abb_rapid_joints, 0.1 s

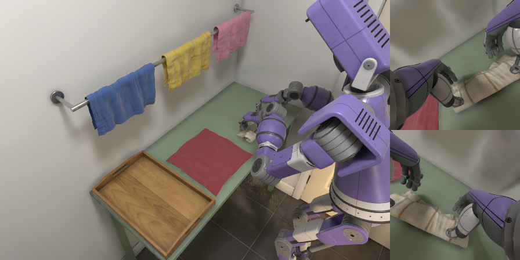R joints 17 35 -9 117 23 -66 26, 451 -242 61, 7 8 -99, 100 -1 7, 51, tips 15 14 124, 21 80 125, 4 80 125, -12 81 122. L joints 49 4 -64 99 -6 -86 66, 445 -102 62, 8 -9 -99, -100 1 -8, 46, tips 15 -16 125, 21 -77 125, 4 -77 125, -13 -77 122. Torso joints 482. Base. Camera -2 832 972, 49 -55 -68, -76 -65 -2
T_ROB_R: MoveAbsJ [16.9,34.7,-8.7,117.4,22.6,-65.7,25.9], vmax, fine, tool0;
T_ROB_R: g_MoveTo 51.2;
T_ROB_R: Set_thumb [14.9,13.6,124.1];
T_ROB_R: Set_index [21.4,79.7,125.5];
T_ROB_R: Set_middle [3.7,80.0,125.2];
T_ROB_R: Set_ring [-12.4,80.8,121.7];
T_ROB_L: MoveAbsJ [49.3,4.4,-63.9,98.7,-6.4,-86.0,66.3], vmax, fine, tool0;
T_ROB_L: g_MoveTo 45.9;
T_ROB_L: Set_thumb [15.1,-16.1,124.7];
T_ROB_L: Set_index [21.2,-76.9,125.2];
T_ROB_L: Set_middle [4.3,-77.1,125.4];
T_ROB_L: Set_ring [-12.6,-77.1,121.8];
Set_torso [482.5];
Set_base [0.0,0.0,0.0];

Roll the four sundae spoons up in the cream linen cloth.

T_ROB_R: MoveAbsJ [16.2,34.8,-8.8,117.8,22.7,-66.5,26.1], vmax, fine, tool0;
T_ROB_R: g_MoveTo 51.5;
T_ROB_R: Set_thumb [15.0,13.9,124.1];
T_ROB_R: Set_index [21.4,79.9,125.5];
T_ROB_R: Set_middle [3.8,79.6,125.1];
T_ROB_R: Set_ring [-12.3,80.3,121.7];
T_ROB_L: MoveAbsJ [48.6,4.5,-63.9,99.1,-6.1,-86.4,66.3], vmax, fine, tool0;
T_ROB_L: Set_thumb [15.3,-16.0,124.6];
T_ROB_L: Set_index [21.1,-77.0,125.2];
T_ROB_L: Set_middle [4.3,-77.2,125.5];
T_ROB_L: Set_ring [-12.6,-77.3,121.8];
Set_base [0.2,0.0,0.0];
